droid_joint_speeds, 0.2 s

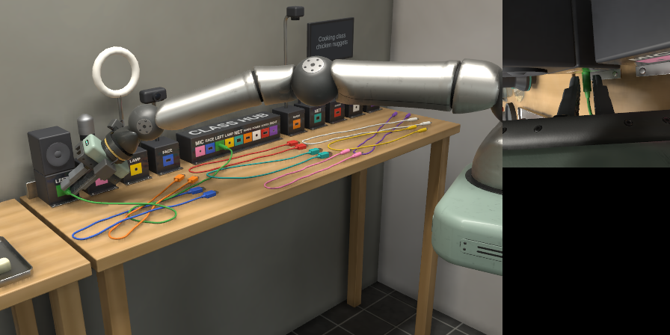R joints -4 86 55 36 -56 22 62, 868 336 40, 64 46 -61, -21 -66 -72, 16. Torso joints 502. Camera -73 1084 497, 50 -79 -35, -85 -53 -3

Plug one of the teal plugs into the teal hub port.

[0.09, -0.64, -0.89, 0.91, -0.21, -0.41, 1.21, 0.81, 0.000]
